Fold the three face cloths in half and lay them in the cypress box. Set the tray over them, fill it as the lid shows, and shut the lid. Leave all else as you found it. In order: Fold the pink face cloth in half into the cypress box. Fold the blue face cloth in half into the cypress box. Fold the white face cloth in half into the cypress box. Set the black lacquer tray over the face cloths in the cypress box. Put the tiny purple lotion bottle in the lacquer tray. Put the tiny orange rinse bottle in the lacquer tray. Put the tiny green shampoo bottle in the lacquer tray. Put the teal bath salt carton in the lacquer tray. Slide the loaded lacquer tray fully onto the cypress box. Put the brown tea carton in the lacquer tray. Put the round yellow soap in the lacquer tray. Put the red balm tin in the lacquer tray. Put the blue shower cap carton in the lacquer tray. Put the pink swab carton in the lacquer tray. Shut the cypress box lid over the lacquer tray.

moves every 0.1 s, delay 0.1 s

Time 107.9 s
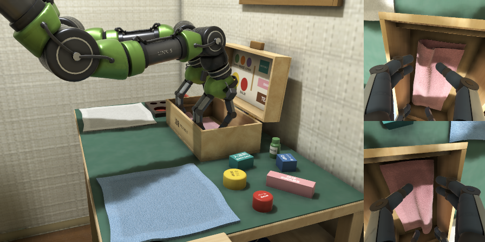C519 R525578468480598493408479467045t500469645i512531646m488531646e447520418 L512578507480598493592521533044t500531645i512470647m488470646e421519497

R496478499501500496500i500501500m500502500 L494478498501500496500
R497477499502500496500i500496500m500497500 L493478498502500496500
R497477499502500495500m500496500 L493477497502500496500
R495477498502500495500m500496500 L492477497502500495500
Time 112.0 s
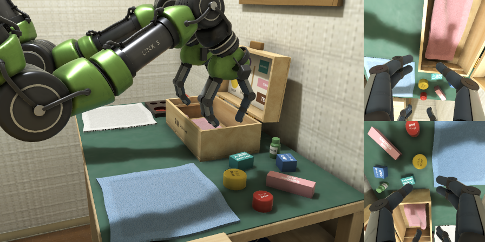C519 R528556424499600500406499465045t500468645i512531646m488531646e447531370 L514556463500600500594500534045t500532645i512470647m488469646e417531452

R495499491 L495500491
R493500488500502500500 L493500489
R491500486500502500500 L491500486
R489501483500503500500 L489501483
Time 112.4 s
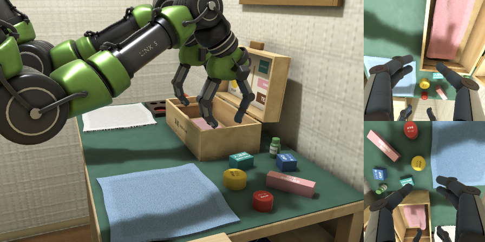C519 R527556422499600500406499467045t500468645i512531646m488531646e445532368 L513556461500600500594500534045t500532645i512470647m488469646e415531451

R488501481500503500500 L488501480
R487503478500504500500 L487502479
R486503477500504500500 L486504477
R484504475500504500500 L485505476500501500500
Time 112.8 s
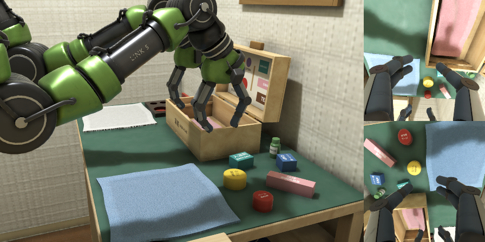C519 R524557417499600500405500469045t500468645i512531646m488531646e442534366 L510556456500600500594500534045t500532645i512470647m488469646e413533450

R483505475500504499500 L484506475
R482506474500504499500 L483507474
R482507474500505499500 L482508474
R481508474499505500500 L482508475
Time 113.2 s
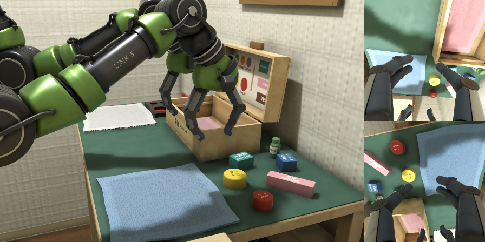C519 R519558409500600500404500473045t500468645i512531646m488531646e436536361 L506558448500600500594500534045t500532645i512470647m488469646e409534447

R481509474499504500500 L481510475
R479511474499503500500 L480511475
R478513474 L479513474
R477515473500501500500 L478516473
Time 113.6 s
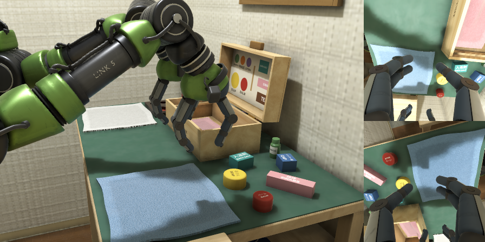C519 R514561401500600500402500478045t500468645i512531646m488531646e429539355 L500561441500600500594500534045t500532645i512470647m488469646e403536446

R477518473 L478518473
R477520474500501500500 L478521474
R478522476 L478523476
R479524478 L480524479
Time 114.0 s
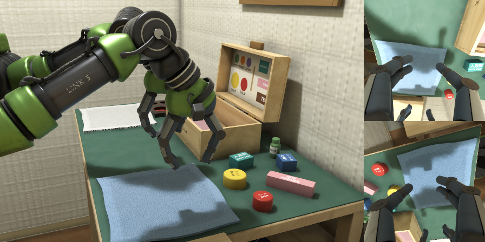C519 R507566393500600500402500479045t500468645i512531646m488531646e419540349 L494567432500600500594500534045t500532645i512470647m488469646e397538445

R481525481 L481525481
R483525484 L484524485
R485524488 L485524488
R487524491500501500500 L488524491
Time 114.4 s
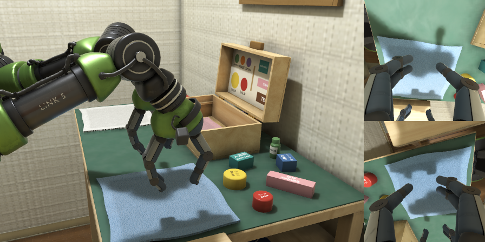C519 R501574387500600500402500479045t500468645i512531646m488531646e410540344 L488574426500600500594500534045t500532645i512470647m488469646e391539445

R490523494 L490524494
R492523496 L492523497
R493522498 L493522498
R494521498 L494521499
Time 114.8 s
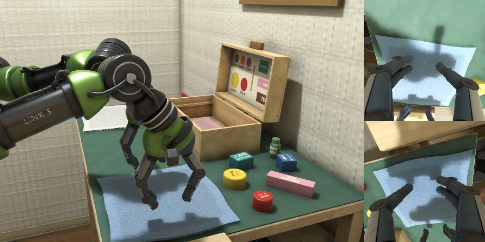C519 R498581384500600500402500480045t500468645i512531646m488531646e405540342 L485582424500600500594500534045t500532645i512470647m488469646e388539446

R495519499 L495519499
R497517499 L497517499
R497514499 L498514499
R498511500 L498510499
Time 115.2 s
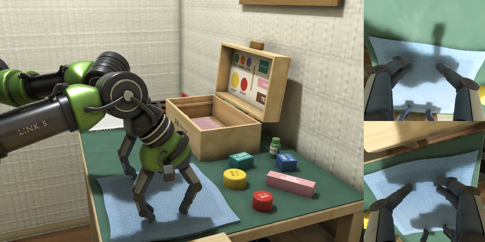C519 R497588384500600500402500480045t500468645i512531646m488531646e403540341 L483588424500600500594500534045t500532645i512470647m488469646e386540446

R498507500 L498507500
hold
R499502500 Li500499500
L499502500
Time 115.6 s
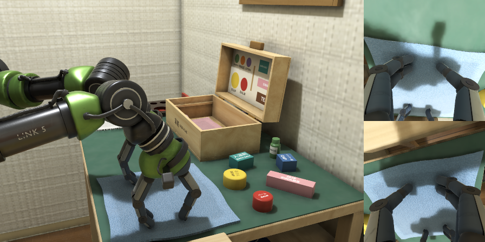C519 R496590384500600500402500480045t500468645i512531646m488531646e403539340 L483590423500600500594500534045t500532645i512470646m488470646e385540446

Ri500500501
Rm500500501 Lt500499500m500500501
hold
Rt500504500i500496500m500496500 Lt500496500i500503500m500503500
Rt500505500i500495500m500495500 Lt500495500i500504500m500505500
hold
Rt500505500i500495500m500495500 Lt500495500i500504500m500505500
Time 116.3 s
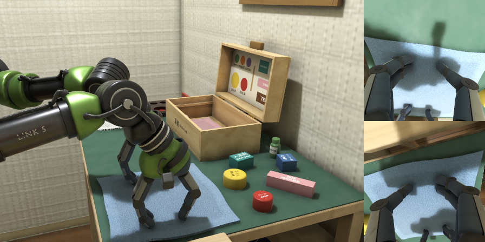C519 R496590384500600500402500480043t500470645i512530647m488530647e403540340 L483590423500600500594500534043t500531646i512471646m488470647e386540446

Rt500505500i500494500m500495500 Lt500495500i500504500m500506500
Rt500505500m500494500 Lt500495500i500505500
Rt500505500i500499500 Lt500494499i500499500m500506499
Rt500505500m500494500 Lt500494499m500507499
